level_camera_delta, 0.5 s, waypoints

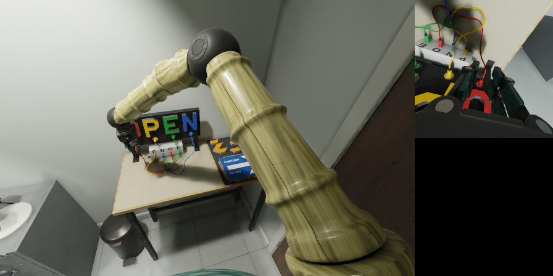R -383 552 643, -13 93 35, -95 -1 -31, 30. Camera 755, 0 62 79, 100 0 0

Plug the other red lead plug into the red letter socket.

R591482408518483506563
